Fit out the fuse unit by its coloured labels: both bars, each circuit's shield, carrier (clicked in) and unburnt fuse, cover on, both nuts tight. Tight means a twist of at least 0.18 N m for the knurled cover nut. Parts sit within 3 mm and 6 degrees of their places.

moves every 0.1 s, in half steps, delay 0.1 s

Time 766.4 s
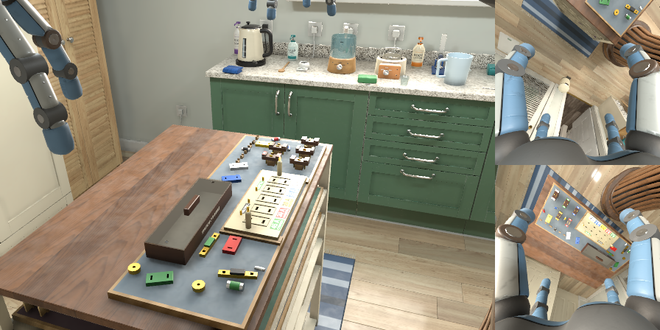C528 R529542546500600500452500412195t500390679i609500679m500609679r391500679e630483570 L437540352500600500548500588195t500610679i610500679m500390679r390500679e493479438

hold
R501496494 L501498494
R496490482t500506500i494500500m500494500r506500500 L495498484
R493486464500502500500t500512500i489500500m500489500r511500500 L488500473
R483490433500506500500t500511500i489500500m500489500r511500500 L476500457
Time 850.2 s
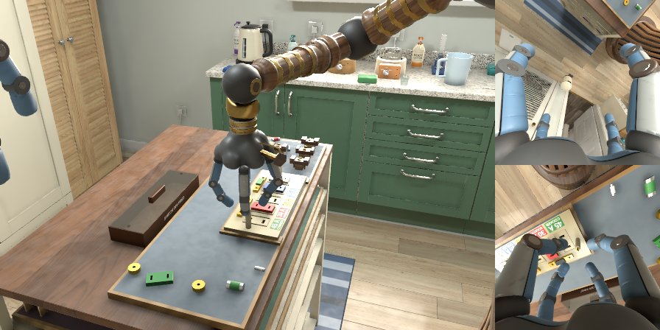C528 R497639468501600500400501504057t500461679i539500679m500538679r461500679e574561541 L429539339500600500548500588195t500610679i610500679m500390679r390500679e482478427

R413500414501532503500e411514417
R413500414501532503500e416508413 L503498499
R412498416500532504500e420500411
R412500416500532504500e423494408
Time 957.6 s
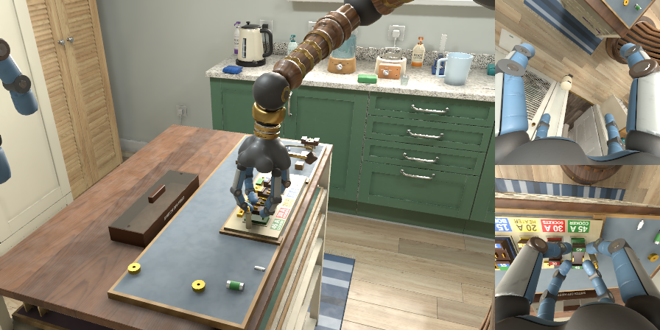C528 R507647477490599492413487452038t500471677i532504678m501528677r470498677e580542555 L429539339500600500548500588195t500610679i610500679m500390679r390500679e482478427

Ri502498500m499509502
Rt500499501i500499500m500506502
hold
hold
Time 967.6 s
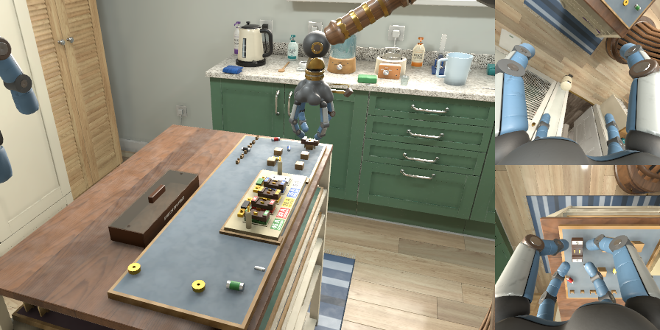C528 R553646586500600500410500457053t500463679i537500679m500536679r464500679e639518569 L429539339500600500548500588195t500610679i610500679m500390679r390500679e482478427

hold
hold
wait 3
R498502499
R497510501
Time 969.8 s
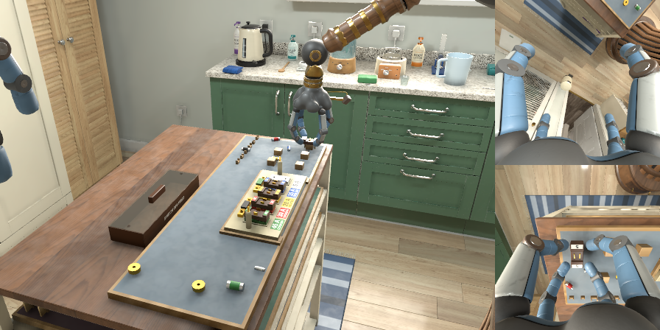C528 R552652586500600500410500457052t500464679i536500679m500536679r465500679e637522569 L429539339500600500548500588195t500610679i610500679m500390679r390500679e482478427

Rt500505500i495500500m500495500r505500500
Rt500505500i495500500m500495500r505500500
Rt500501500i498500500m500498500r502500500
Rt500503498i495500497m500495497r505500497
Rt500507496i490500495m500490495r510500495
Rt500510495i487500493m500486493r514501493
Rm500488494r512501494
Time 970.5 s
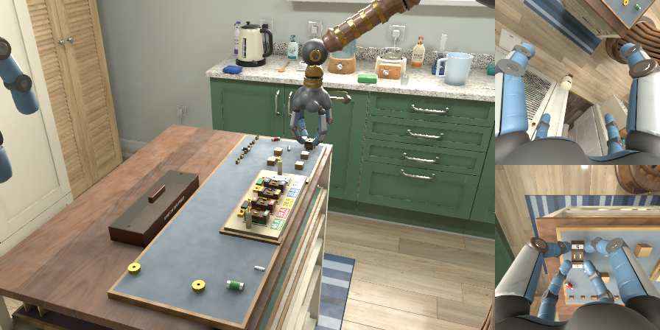C528 R552652586500600500410500457038t500471678i530501678m500529678r471499678e637522569 L429539339500600500548500588195t500610679i610500679m500390679r390500679e482478427

Ri488499495m499488495
Rt500507497i489498495r511502495
Rm498489495
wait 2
R501486498
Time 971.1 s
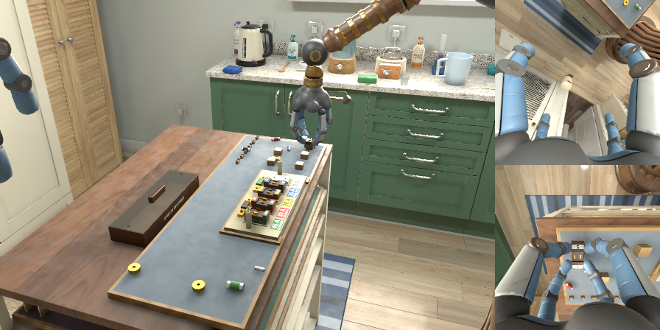C528 R552652586500600500410500457037t500472678i529501678m501528678r472499678e637522569 L429539339500600500548500588195t500610679i610500679m500390679r390500679e482478427

R501470498
R502446497
R499426490i489497495r510503495
R485412466e496448507
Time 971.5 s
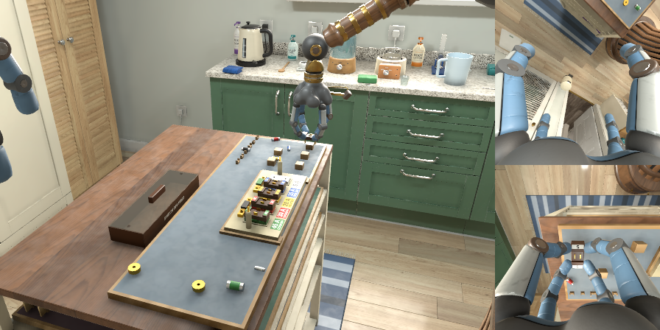C528 R552646586500600500410500457037t500472678i529501678m501528678r472499678e638518569 L429539339500600500548500588195t500610679i610500679m500390679r390500679e482478427

R472416436e482446508
R458442407e468468507
R449472391498498499500e450496506
R446490384e437508506
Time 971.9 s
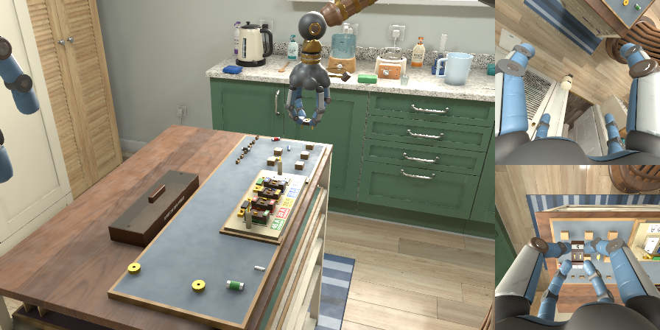C528 R545629571500600501410500457037t500472678i529500678m501528678r472499678e635507571 L429539339500600500548500588195t500610679i610500679m500390679r390500679e482478427

R447496383e434516504
R449498384t500508496i489496495m497489495e430520502
R449500384e420524499
R449506384e418532495
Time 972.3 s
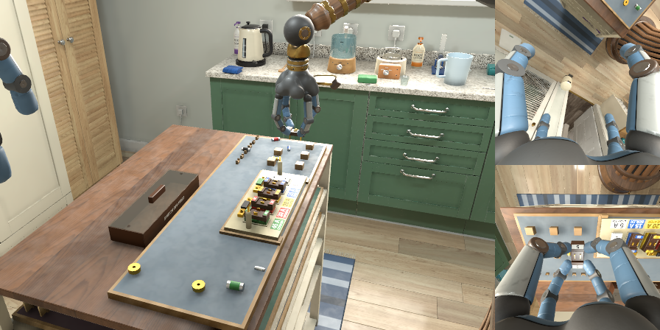C528 R534629550500600500410500456037t500472678i529500678m501528678r472499678e624509571 L429539339500600500548500588195t500610679i610500679m500390679r390500679e482478427

R453516393e418540490
R464534418m496489495r510504495e433548488
R479550444e452550487
R490548473499498502500e470542488
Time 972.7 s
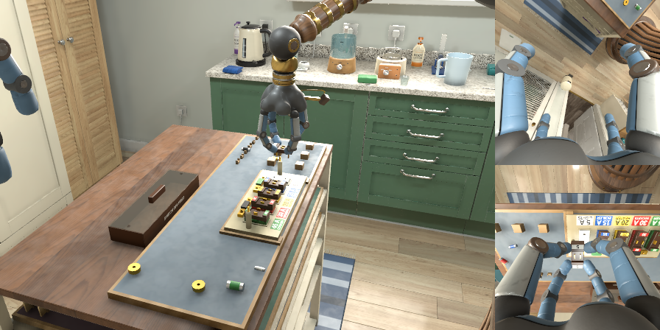C528 R524633528501600500410501456037t500472678i529500678m501528678r472499678e608517570 L429539339500600500548500588195t500610679i610500679m500390679r390500679e482478427

R498538492e484530491
R504526498
R503516499
R501510498
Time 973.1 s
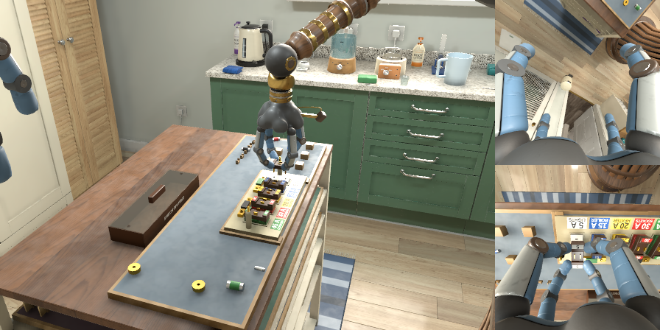C528 R523642525500600500411500455037t500472678i529500678m500528678r472499678e605524568 L429539339500600500548500588195t500610679i610500679m500390679r390500679e482477427

hold
hold
R501498498
Ri489495495m496489495r510505496
hold
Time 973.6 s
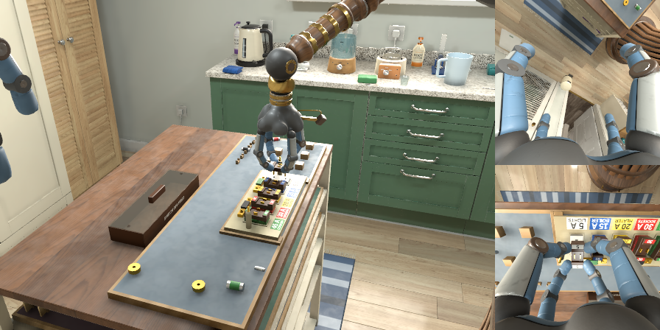C528 R522644525500600500411500455037t500472678i529500678m500528678r472499678e605525568 L429539339500600500548500588195t500610679i610500679m500390679r390500679e482477427

hold
hold
hold
R502500497
hold
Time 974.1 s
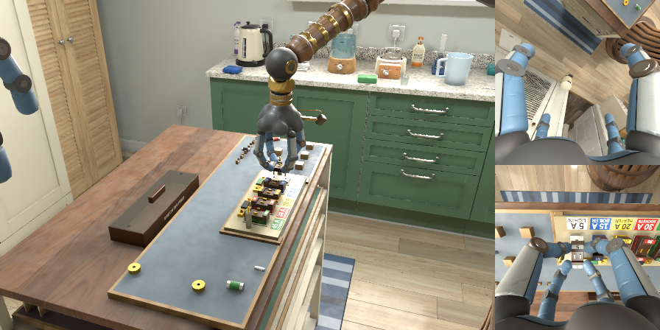C528 R522644525500600500411500455037t500472678i529500678m500528678r472500678e605525568 L429539339500600500548500588195t500610679i610500679m500390679r390500679e482477427

hold
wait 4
R502500501
R503502502500502500500i489494495m495489495
R504506500
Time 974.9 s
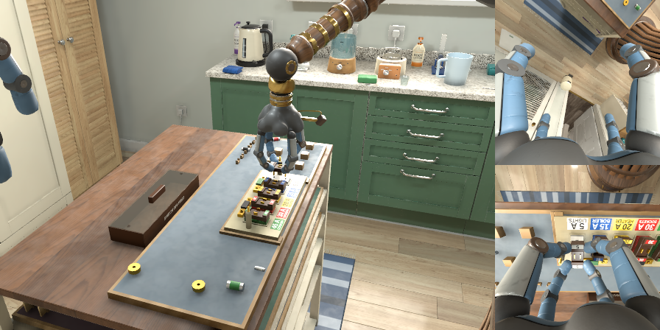C528 R523644525500600500411500455037t500472678i529500678m500528678r472500678e605525568 L429539339500600500548500588195t500610679i610500679m500390679r390500679e482477427

R503510499
R501508498
R499506497
hold
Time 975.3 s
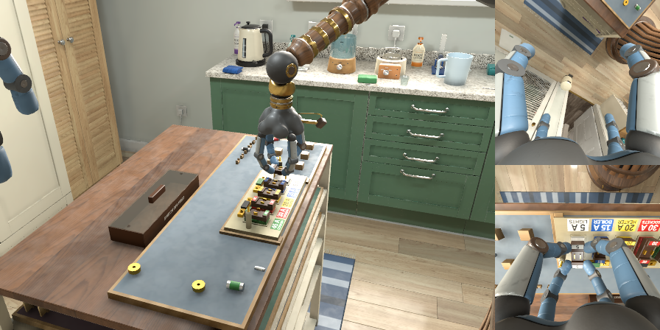C528 R523646525500600500410500456037t500472678i529500678m500528678r472499678e605526568 L429539339500600500548500588195t500610679i610500679m500390679r390500679e482477427

R502500497
hold
hold
hold
R501498498
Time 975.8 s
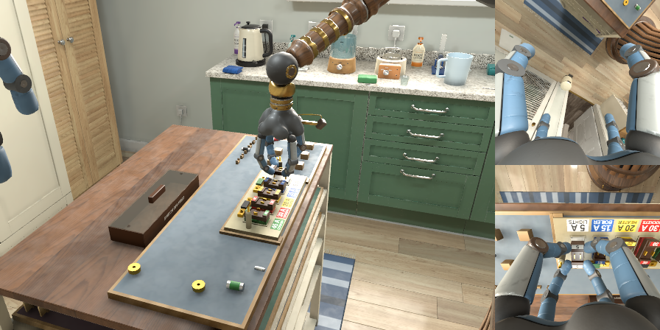C528 R523647525500600500410500456037t500472678i529500678m500528678r472499678e605527567 L429539339500600500548500588195t500610679i610500679m500390679r390500679e482477427

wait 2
R501504498t501515493i479494490m494480490r520504490
R501512498t501524486i467495480m495468480r533504480
R502516497t501526485i465495478m495465478r535504478
R502520497i465494478
R502522497i467491479m493467480r532507480
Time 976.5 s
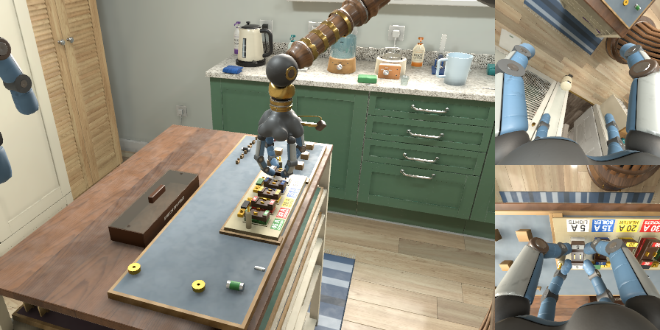C528 R523648525500600500410500456032t500474677i527502677m502526676r475498676e605528567 L429539339500600500548500588195t500610679i610500679m500390679r390500679e482477427

R504520498i469487480m491468480r530509481
R504524498t501522486i469486480m490469480r529510481
R504528498t500522487i469495480m496468479r531504480
R505526498e491514495
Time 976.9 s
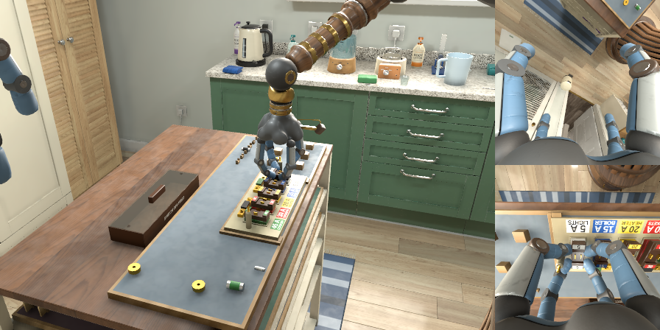C528 R522651525500600500410500455029t500475676i525505675m504524676r477496675e604530567 L429539338500600500548500588195t500610679i610500679m500390679r390500679e482477427

hold
R505510496
R506504497
R506498497
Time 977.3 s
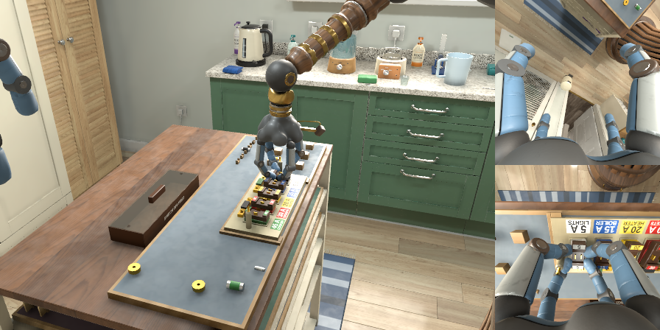C528 R522652526500600500410500455028t500476676i524507675m506523675r479495675e604530567 L429539339500600500548500588195t500610679i610500679m500390679r390500679e482478427

R505494496
R505494496
R505494496
hold
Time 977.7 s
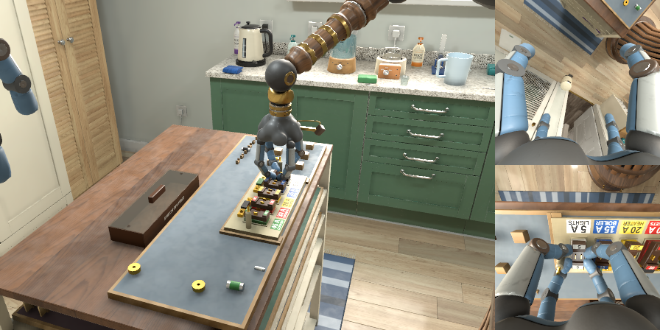C528 R522651526500600499411500455027t500476676i522508674m506523675r478496675e604530567 L429539339500600500548500588195t500610679i610500679m500390679r390500679e482477427

Ri472491482
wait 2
Rt500511494i485496492m496484491r516502491
Rt500501500i499500500m500499500r501500500
Rt500499500i501500500m500501500r499500500
Rt500499500i502499500m500501500r499500500
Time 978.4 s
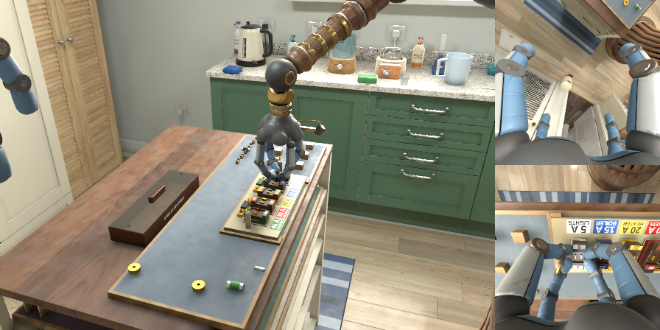C528 R522651526500600499411500455029t500475676i522509674m506524676r477496675e604529567 L429539339500600500548500588195t500610679i610500679m500390679r390500679e482477427

Rt500498499i502499500m500501499r499499499
Rt500498499i503499500m500501499r498499499
Rt500498499i503498500m500502499
Rt500498500i503498500r498498499
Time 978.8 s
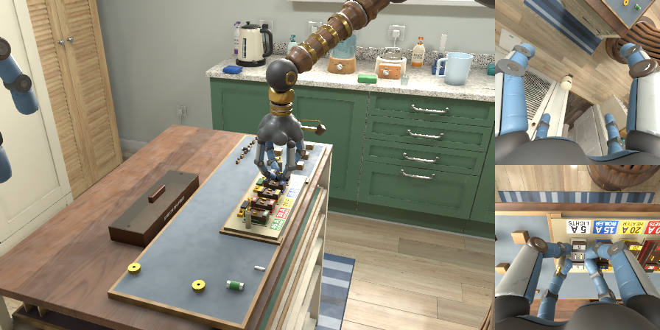C528 R523651525500600500410500456034t500473676i524509674m506526675r475497676e604529567 L429539339500600500548500588195t500610679i610500679m500390679r390500679e482477427

hold
Ri500499500
Rt500501500i499500500
Rm501502501r500497500
hold
R501496498t500493502i507497502m499510503r491498502
R501494498t500490502i509495503m496514504r487499502
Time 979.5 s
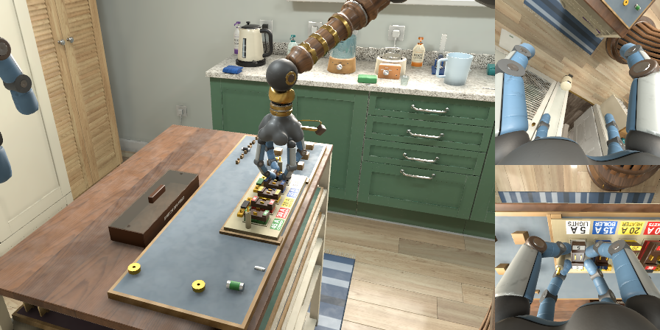C528 R523651525500600499410500456036t500472676i527508675m506527675r473497675e605529567 L429539339500600500548500588195t500610679i610500679m500390679r390500679e482478427

R501492498t500490502i510494503m495517504r485500503
Rt500495501i507496502m495516504r486501503
Ri504497502m497513504r490501503
Rm498509503r499502501
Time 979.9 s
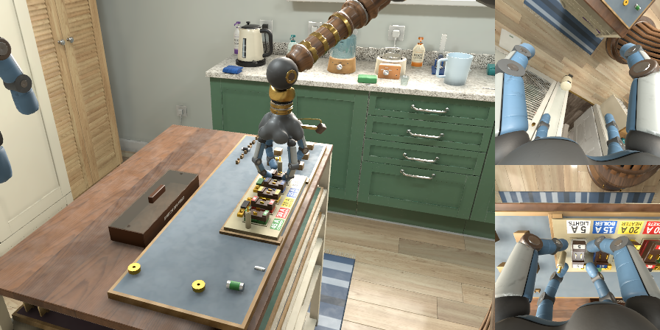C528 R523650526500600500410500456058t500461678i536502678m500539678r460497678e605529567 L429539339500600500548500588195t500610679i610500679m500390679r390500679e482478427

Rr504502500
Ri501500500m500501501r506501499
Rm501500501
R501494498m501499500
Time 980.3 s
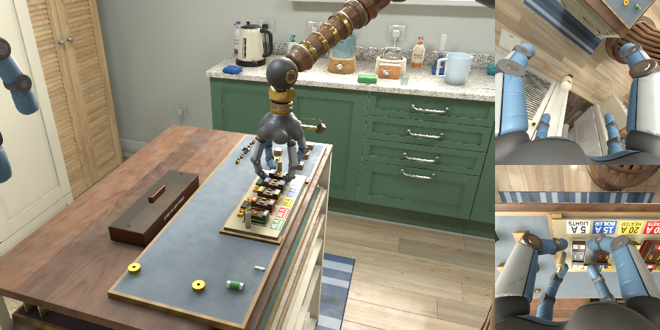C528 R523650525500600500410500456065t500461679i538500679m498545680r459500679e605529567 L429539339500600500548500588195t500610679i610500679m500390679r390500679e482478427

R501484498m501497500
R502470497m502496499
R502456497m501495499
R502454497e494470506
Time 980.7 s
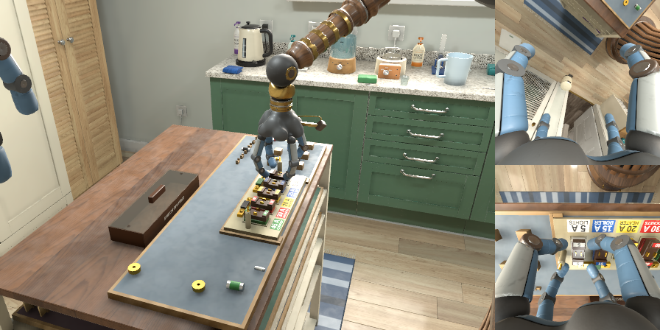C528 R523647525500600500410500456063t500461679i539500679m499543680r461500679e605527567 L429539339500600500548500588195t500610679i610500679m500390679r390500679e482478427

R502462497m500497499
R499476497
hold
R501496498
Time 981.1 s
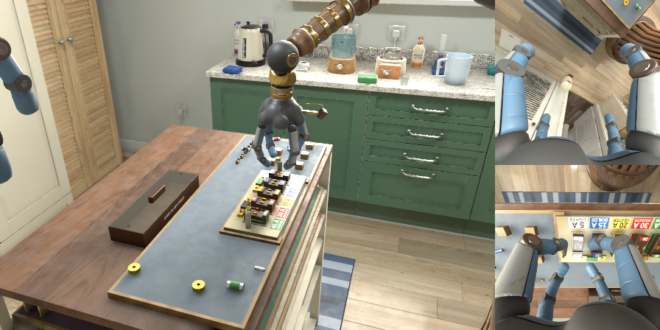C528 R523639525500600500410500456059t500461679i539500679m500540679r461500679e606522569 L429539339500600500548500588195t500610679i610500679m500390679r390500679e482478427

hold
hold
Rt500497502i505500502m500503501r495500502
Rt500480506i522500505m500520505r478500505
Rt500456506i572500499m500545505r428500500
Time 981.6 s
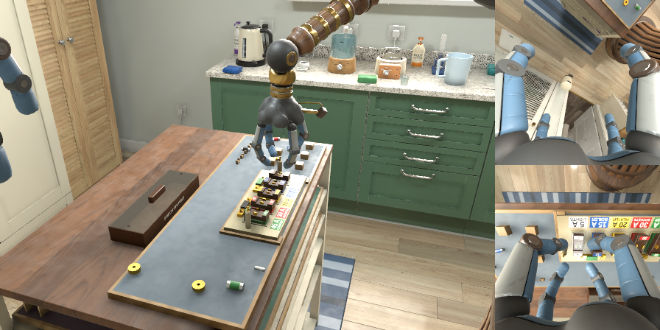C528 R523639525500600500410500456060t500460679i540500679m500540679r460500679e606521569 L429539339500600500548500588195t500610679i610500679m500390679r390500679e482478427

Rt500442500i584500489m500561500r416500489
Rt500452495i573500481m500552495r428500481
Rt500470494r462500482
Rt500485496i517500489r482500489
